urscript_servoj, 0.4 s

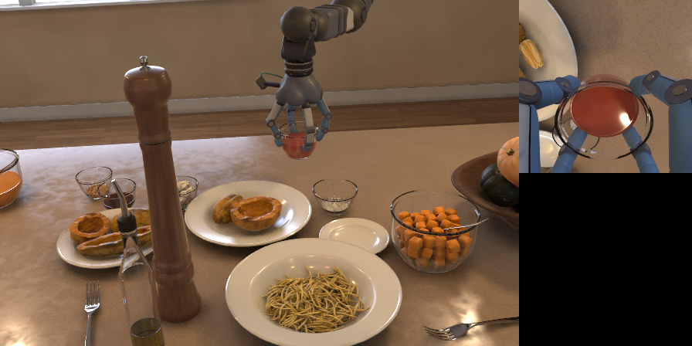R joints 32 48 57 0 -105 -134, 456 -287 128, 0 0 -100, -22 98 0, 73, tips 0 -47 146, 46 0 146, 0 42 146, -43 0 146. Torso joints 615. Base. Camera 1644 -406 650, -89 2 -45, 5 100 -5
servoj([0.5621, 0.8325, 0.9950, -0.0077, -1.8282, -2.3448])
rq_move(131)
set_thumb([0.000, -0.047, 0.146])
set_index([0.046, 0.000, 0.146])
set_middle([0.000, 0.042, 0.146])
set_ring([-0.043, 0.000, 0.146])
set_torso([0.615])
set_base([0.000, 0.000, 0.0000])

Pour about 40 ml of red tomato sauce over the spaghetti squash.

servoj([0.5623, 0.8369, 0.9901, -0.0076, -1.8278, -2.3451])
rq_move(156)
set_thumb([0.000, -0.029, 0.143])
set_index([0.022, -0.002, 0.140])
set_middle([-0.001, 0.018, 0.139])
set_ring([-0.018, -0.002, 0.139])
set_base([0.075, -0.067, 0.0863])
